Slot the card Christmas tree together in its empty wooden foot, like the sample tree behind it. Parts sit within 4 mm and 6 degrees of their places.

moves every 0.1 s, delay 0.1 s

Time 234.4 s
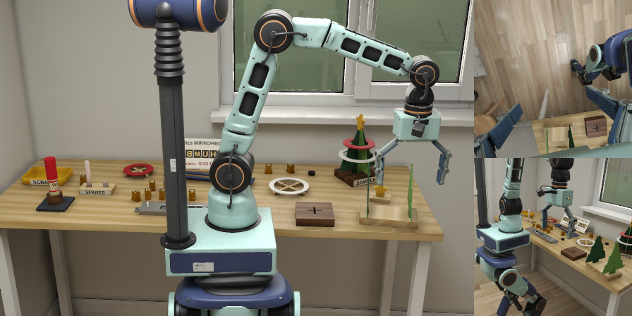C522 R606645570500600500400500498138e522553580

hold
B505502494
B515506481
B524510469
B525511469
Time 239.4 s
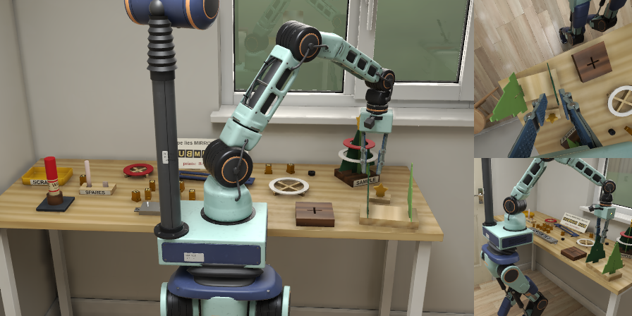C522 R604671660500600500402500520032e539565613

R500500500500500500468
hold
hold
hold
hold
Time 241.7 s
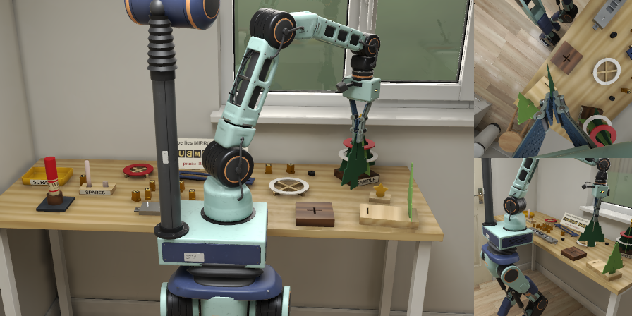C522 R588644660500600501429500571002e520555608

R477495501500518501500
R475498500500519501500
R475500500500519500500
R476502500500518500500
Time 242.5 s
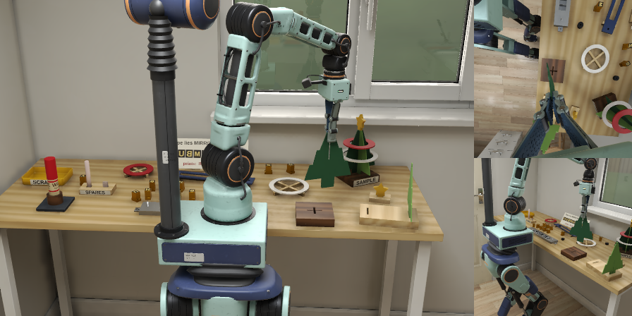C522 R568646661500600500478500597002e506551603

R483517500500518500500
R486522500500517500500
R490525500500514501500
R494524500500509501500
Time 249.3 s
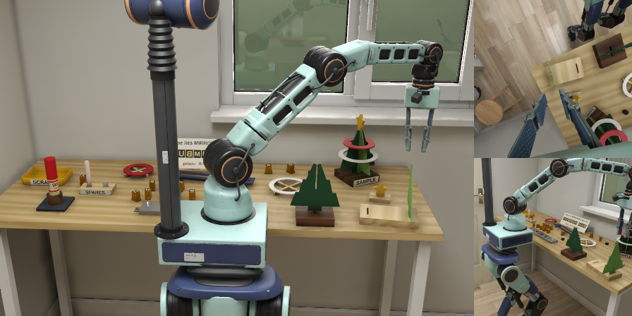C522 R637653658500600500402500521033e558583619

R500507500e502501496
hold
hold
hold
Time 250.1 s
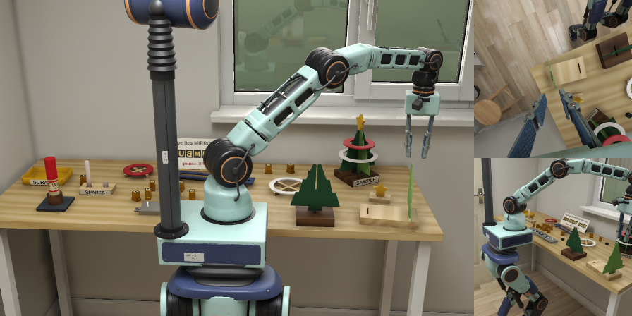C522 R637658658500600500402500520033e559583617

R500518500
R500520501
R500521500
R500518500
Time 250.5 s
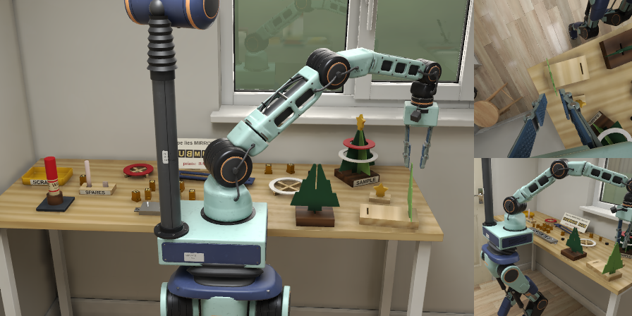C522 R637667658500600501402500520033e559584617

R500515500
R500510500
R500506500
R500503500
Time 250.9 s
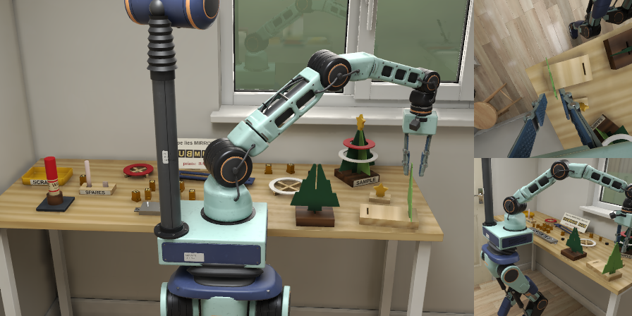C522 R637672658500600501402500520033e560585618

R500501500
hold
R500500500500500500467
R500500500
hold
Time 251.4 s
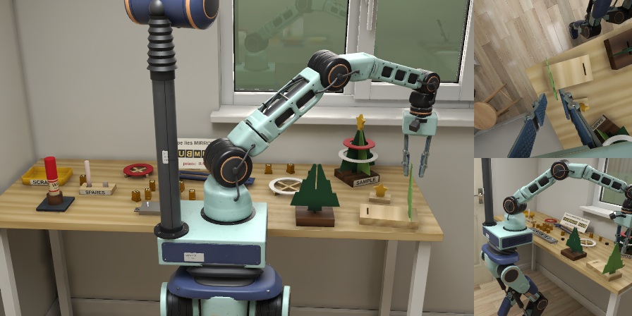C522 R637672658500600501402500520030e560585618

hold
hold
hold
hold
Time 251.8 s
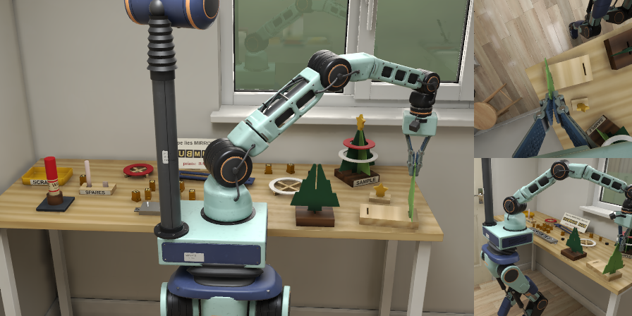C522 R637672658500600501402500520002e560585618

hold
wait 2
R500491500
R500482500
R499475500
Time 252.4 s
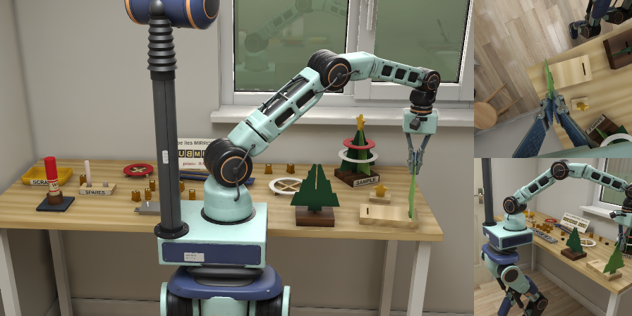C522 R636668658500600501402500520002e559584617

R496471501
R486466501
R475463502500499500500
R466463503500498500500
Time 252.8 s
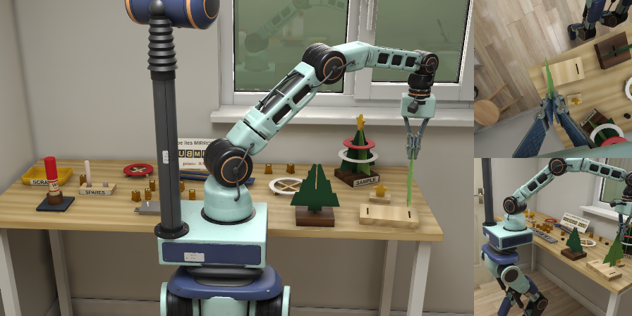C522 R631654659501600501402501520002e553577616

R462466504499497500500
R460468504499497501500
R459470504500498501500
R458470504500498501500
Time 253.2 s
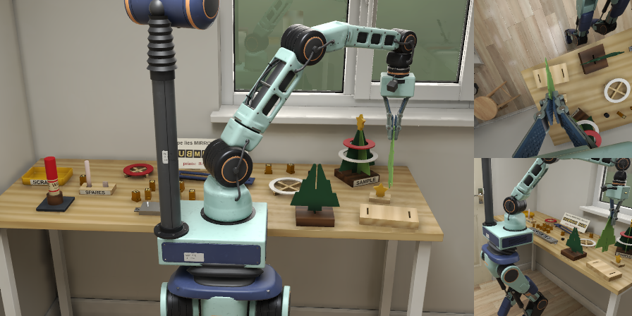C522 R613639660501600501401501516002e538565613

R457472504499497501500
R457474504499497501500
R457475504500498501500
R455475504500498501500
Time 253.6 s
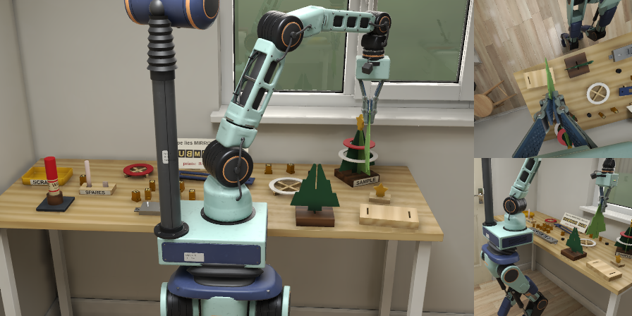C522 R594628662501600501401501512002e523557608

R454477504500497501500
R453479505500497501500
R454482504499498501500
R456488505499498501500
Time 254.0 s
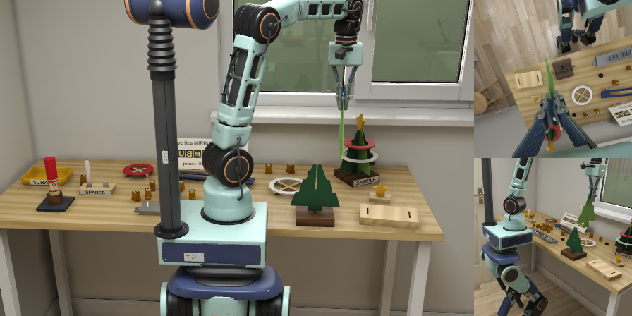C522 R573618664501600500400501508002e509552603

R462496504
R475505502
R488511501
R497511501
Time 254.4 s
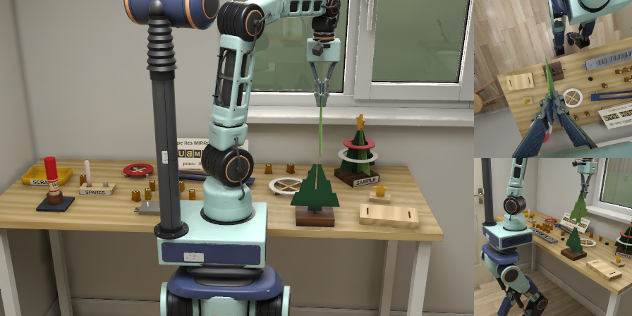C522 R561620665501600500400501507002e502551600

R500508501
hold
R500501500
hold
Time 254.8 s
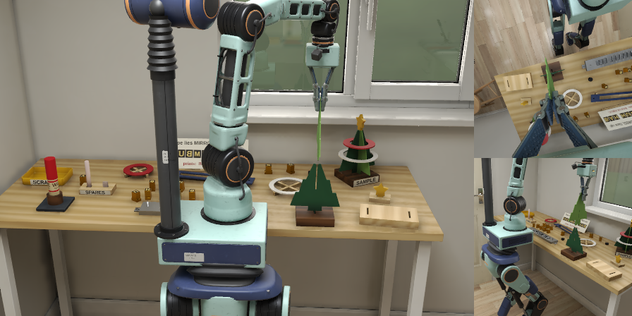C522 R561622665500600500400500507002e502551601

hold
R499504497501499500500
R498508495
R499510495
R500512498
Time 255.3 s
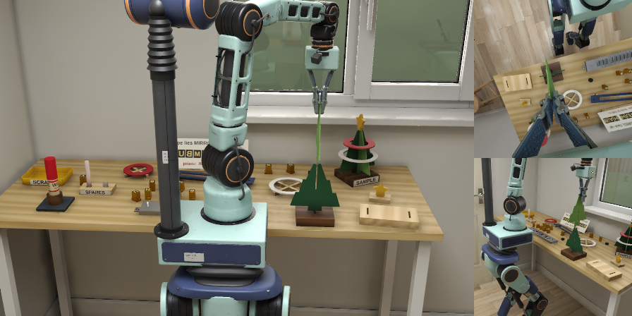C522 R561625664500600501400500506002e501550599

R500517499
R499523499
R499531500
R500536500
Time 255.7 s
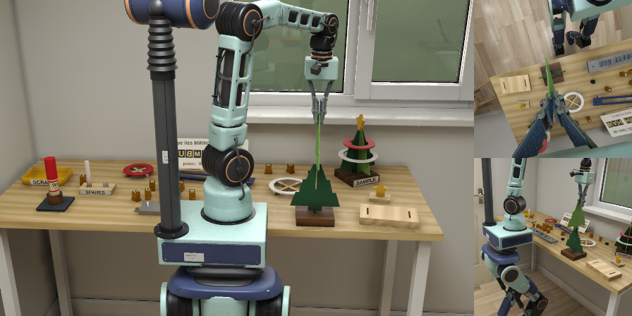C522 R561635663500600501400500506002e502550600

R500533500
R500525500
R500520500
R500517500
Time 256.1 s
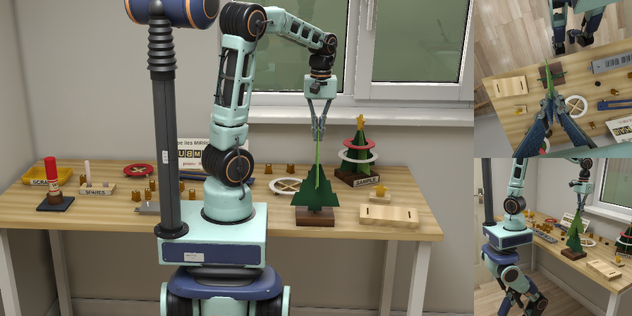C522 R561647663500600501400500506002e504551602

R500516502
R500517503
R500520503
R500522502
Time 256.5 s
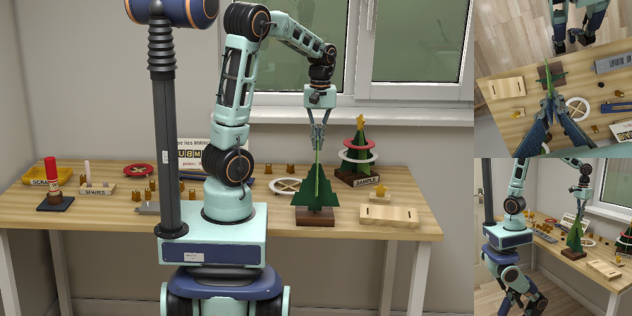C522 R561655664500600501400500506002e507552604

R500522501
R499527499
R499531498
R498528497e511504503
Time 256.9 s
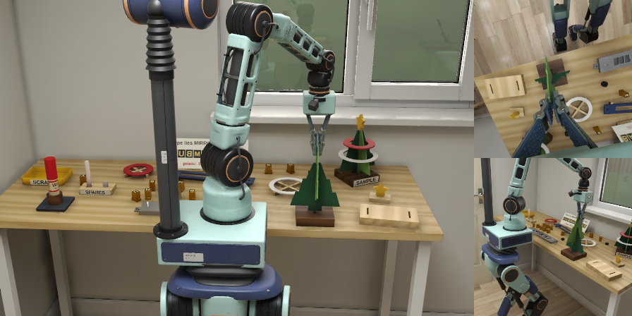C522 R561659666502600502400501507003e509552605

R498522496
hold
hold
hold
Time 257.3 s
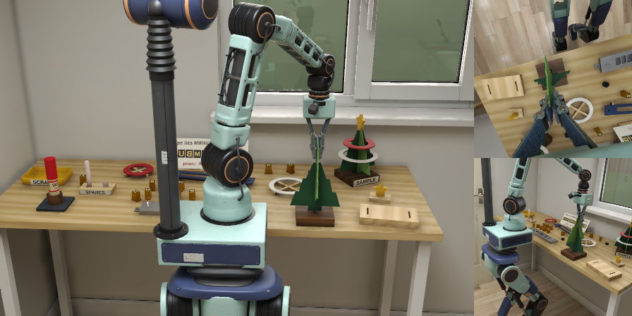C522 R561661666501600503400501506002e510552605

hold
R499513496500500501500
R499509496501500501500
R499506496501500501500
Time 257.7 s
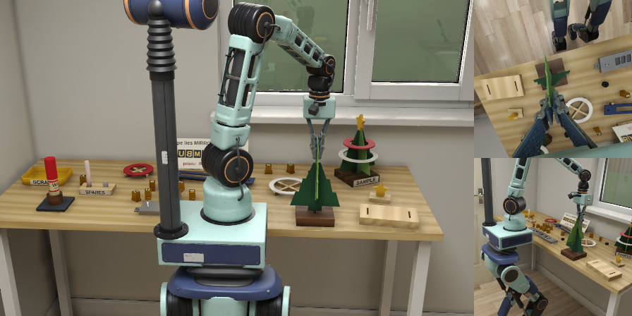C522 R561661665501600504400501506002e509552604

R500503497501500501500
R500500498502500501500
R500499499
R500498500
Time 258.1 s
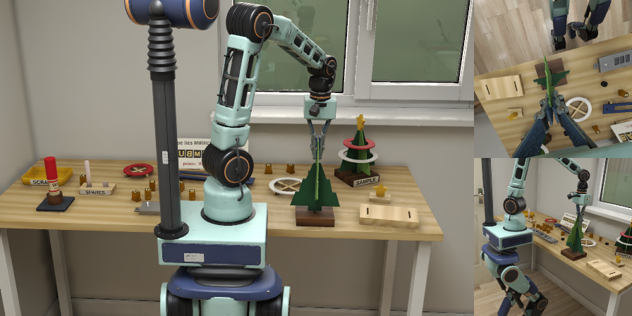C522 R561661664500600506400500506002e507552603

hold
hold
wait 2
R499502500
R499504500
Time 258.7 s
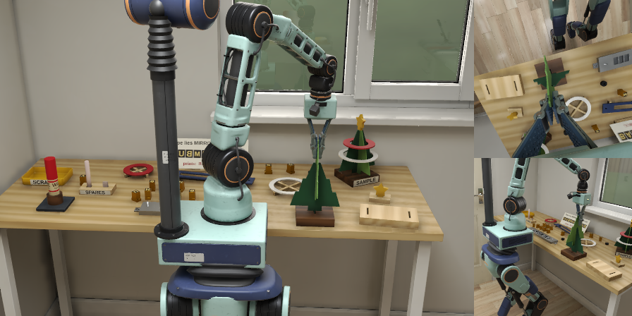C522 R561660664500600506400500506002e507552603

R499505500501500499500
R500505500
R500505500
R500506500
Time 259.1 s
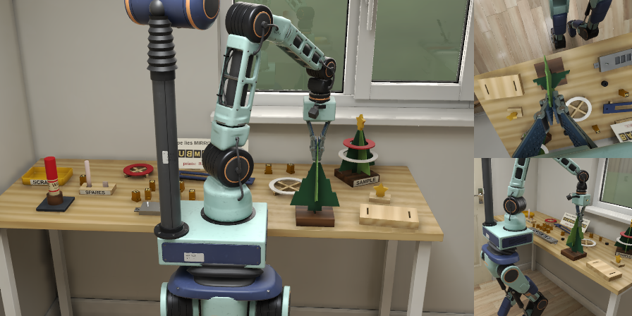C522 R561662664501600507400501506002e507552603

R500506500
R500505500
R500505500
R500505500
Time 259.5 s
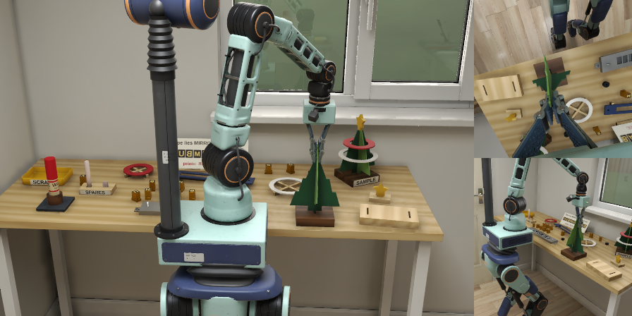C522 R561665664501600507400500506002e509552603

R500505500
R500505500
R500505500
R500505500
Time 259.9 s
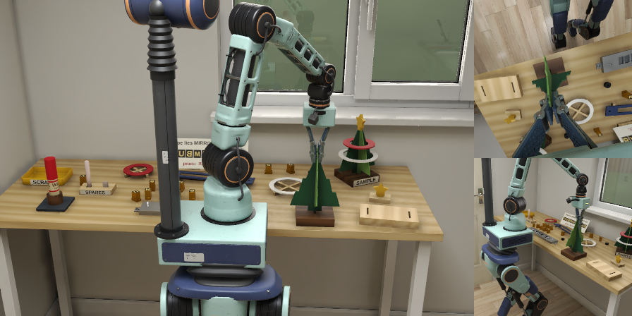C522 R561667664501600507400501506002e510552604

R500505500
R500506500
R500504500
hold
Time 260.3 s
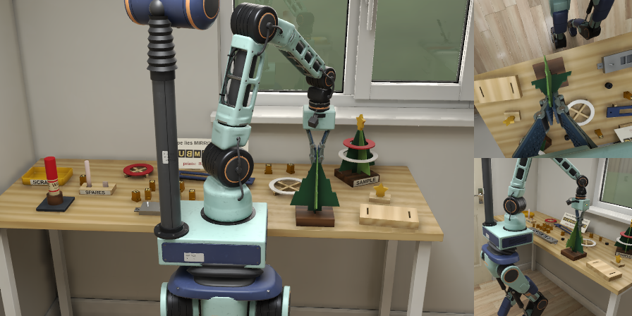C522 R561669664501600507400500506002e511552605

hold
R500500500
R500501499
R500502499
R500503499
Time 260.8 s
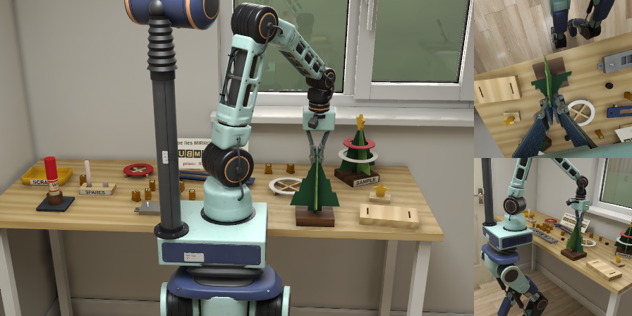C522 R561670664501600507400501506002e511552605

R500505500
R500505500
R500505500
R499505500
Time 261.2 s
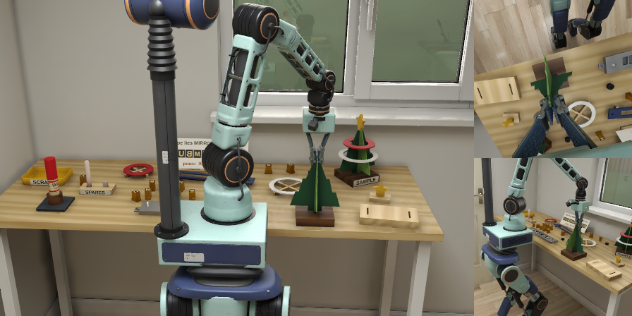C522 R561671664501600507400500506002e512553605

R499505500
R500505500
R500505500
R500500500
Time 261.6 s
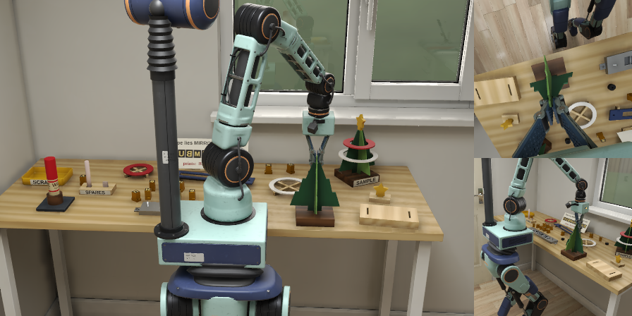C522 R561673664501600507400501506002e513553606

hold
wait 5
R500502500
R500504500
R500506500
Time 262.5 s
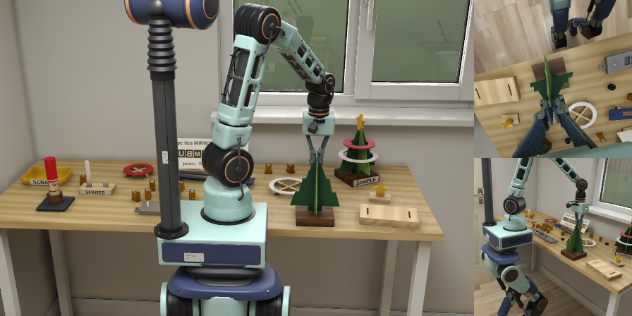C522 R561673664501600507400501506002e513553606

R500500500
hold
hold
hold
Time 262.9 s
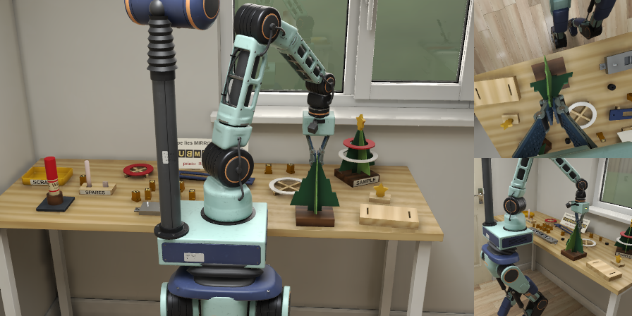C522 R561673664501600507400501506002e512553606

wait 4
R500499500499500500500
R500498501
R500499502498500500500
R500501502
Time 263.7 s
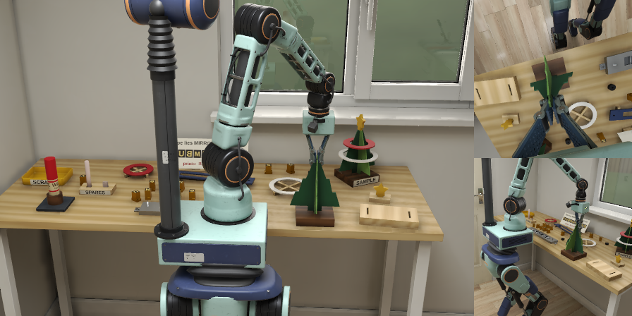C522 R561673665501600506400501507002e513553607

R500503501
R500504500
R500505500
R500500500
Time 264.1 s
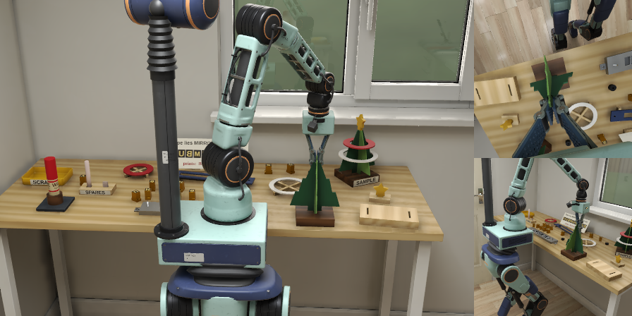C522 R561673665501600505400501507002e514553607

hold
hold
hold
hold
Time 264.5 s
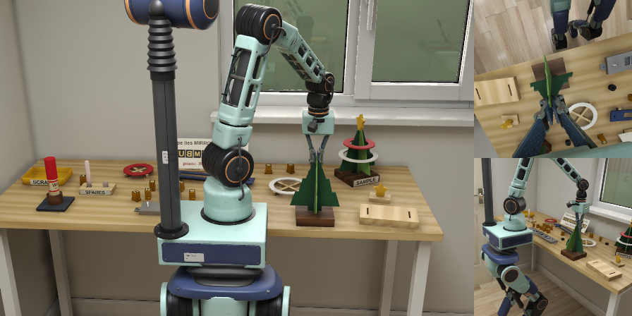C522 R561673665501600505400501506002e513553607

hold
R500500500500500500511
hold
hold
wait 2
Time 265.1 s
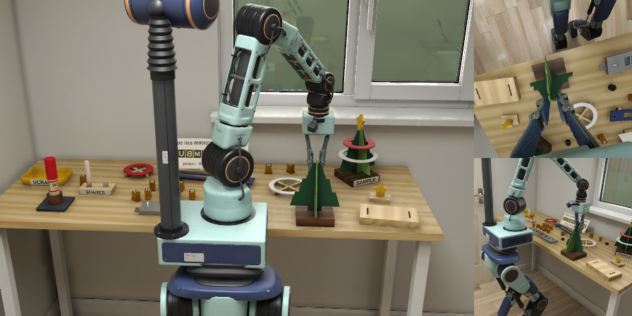C522 R561673665501600505400501506017e513553607

hold
hold
R500488500
R500476500
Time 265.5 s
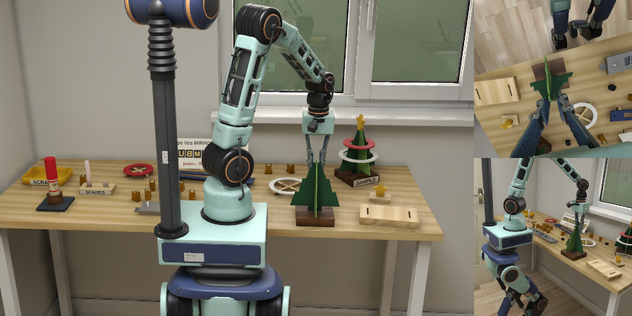C522 R561671665501600505400501506017e512553606

R500465500
R499462501
R495470508
R489484517500500500516
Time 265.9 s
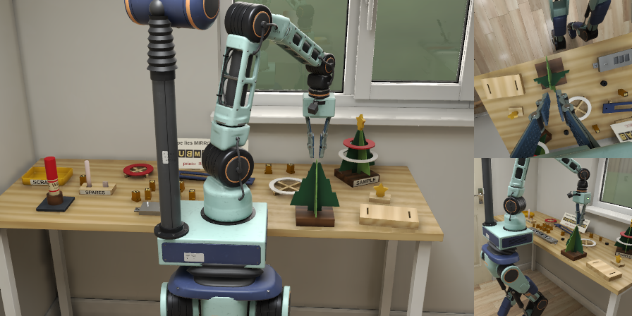C522 R560656666501600505400501506017e506551603

R483500529
R476513538499500501500
R474522543
R473526543499500500500
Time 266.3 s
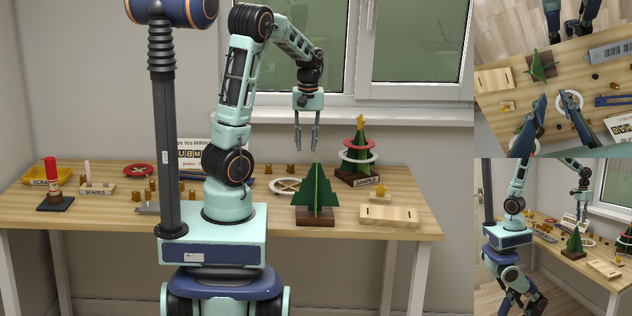C522 R551660681501600504400500507033e511553610

R475528540499500500500
R475531539
R476533537500500500500
R477535537500500500500
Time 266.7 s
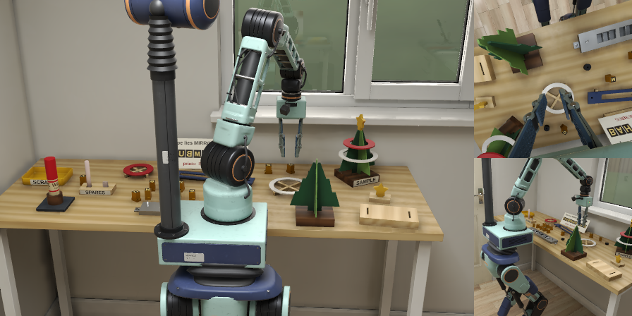C522 R540674699501600502400500507033e517560625

R478537535
R480538533500500500500
R484536526500500500500e508523532
R487534520
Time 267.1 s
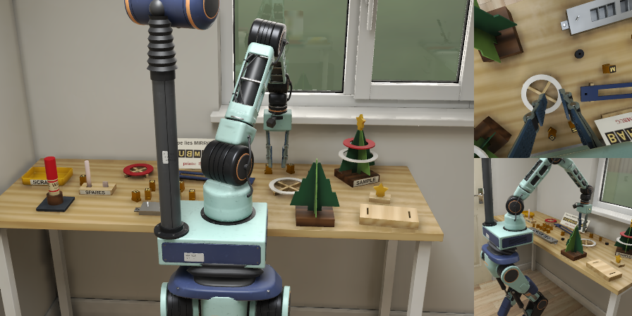C522 R531690713500600500400500507033e521570641

R493526511
R497517504
R500510501
R500506500500500500500
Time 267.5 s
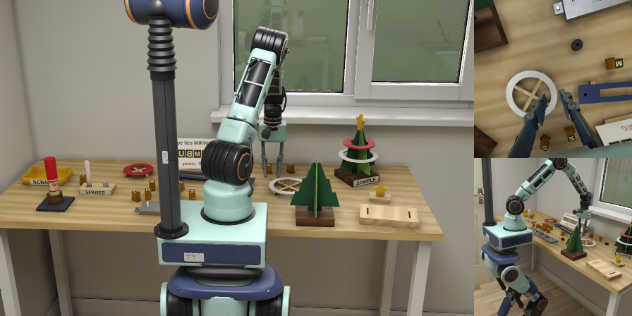C522 R529699716500600501400500507033e522574647

hold
hold
R501500500
hold
hold
